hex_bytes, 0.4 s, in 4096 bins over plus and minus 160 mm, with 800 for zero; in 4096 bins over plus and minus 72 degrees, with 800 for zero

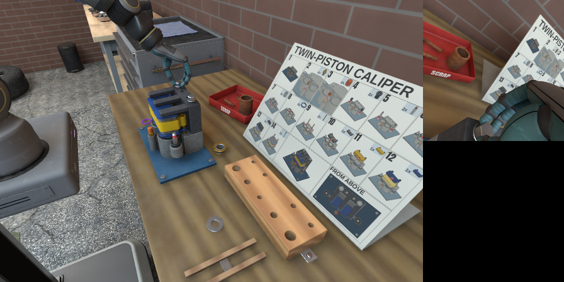R -102 279 630, -1 100 1, 100 1 -3, 10, tips 12 28 104, 21 51 105, 6 52 106. Base. Camera 457, -2 62 79, 100 3 0

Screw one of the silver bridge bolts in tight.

7FE7F87F47F87FAD5BFFF81A7F18087F87F27EE800800800800800800
